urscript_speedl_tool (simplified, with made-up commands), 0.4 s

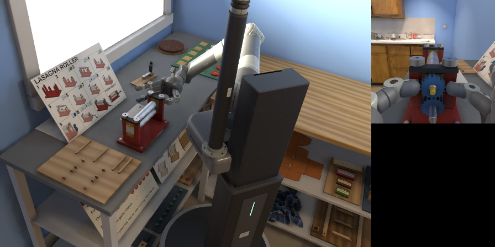R -58 894 1305, -45 0 -89, -89 3 45, 39, tips 0 -32 158, 30 101 174, 0 30 160, -30 95 177. Base. Camera 1870, 5 62 79, 100 -8 0

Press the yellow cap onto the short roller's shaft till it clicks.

speedl(in_tool([0.000, 0.000, 0.000, 0.00, 0.00, 0.00]), a=5)
rq_move(180)
set_thumb([0.000, 0.000, 0.000])
set_index([0.000, 0.060, -0.042])
set_middle([0.000, 0.002, 0.003])
set_ring([0.000, 0.067, -0.041])
set_base([0.000, 0.000, 0.000])
